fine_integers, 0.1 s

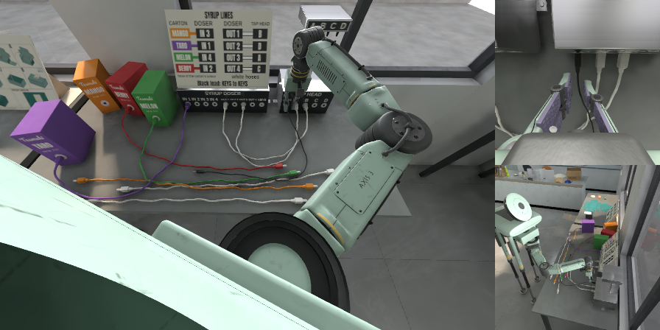R 846 109 92, 13 5 -99, 39 -92 1, 20. Base. Head 24 57. Camera 220 29 547, 50 22 -84, 41 -91 0
84608,10853,9244,-30485,-6271,-2181,2000,0,0,0,4191,9930

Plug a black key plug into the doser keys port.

81278,10465,9844,-30302,-7065,-2038,2003,0,0,0,4211,9907
